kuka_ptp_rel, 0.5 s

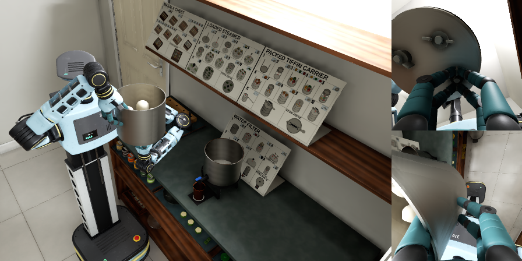R joints 128 19 -72 77 -51 107 -13, 364 -7 606, 0 29 -96, 1 -96 -29, 0, tips 18 -7 129, 19 7 131, -19 8 131, -19 -5 130. L joints 52 43 -92 118 52 102 166, 323 122 476, 0 3 100, -42 91 -3, 0, tips 18 7 130, 19 -7 130, -19 -7 130, -19 7 130. Torso joints 814. Base. Camera 1236 -461 1317, -56 55 -62, 68 73 5

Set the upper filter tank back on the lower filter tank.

L: PTP_REL {A1 -4.06, A2 -0.46, A3 3.31, A4 -1.04, A5 -2.02, A6 -0.98, A7 -23.67}
L: SET_thumb({thumb_x 0.0, thumb_y 0.9, thumb_z 0.1})
